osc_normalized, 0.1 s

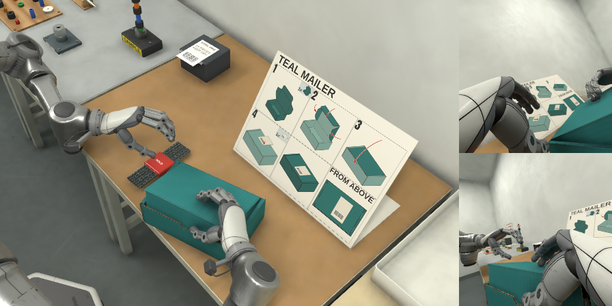R 523 -219 110, -33 79 -52, 65 59 47, 56, tips 13 15 134, 25 87 135, 7 87 135, -11 94 131. L 528 -3 132, 54 -53 -65, -68 17 -71, 56, tips 13 -15 134, 25 -87 136, 7 -87 136, -11 -88 131. Base. Camera 257 -841 1047, 33 59 -74, 87 -49 0

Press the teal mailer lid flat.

[-0.037, -0.016, -0.032, -0.017, -0.023, -0.019, -0.06, 0.000, 0.000, 0.000, 0.000, 0.000, 0.000, 0.000, 0.000, 0.000, 0.001, -0.009, 0.000, 0.069, 0.134, -0.014, 0.021, -0.006, 0.062, -0.09, 0.000, 0.000, 0.000, 0.000, 0.000, 0.000, 0.000, 0.000, 0.000, 0.000, 0.000, 0.000, 0.000, 0.000, 0.000]
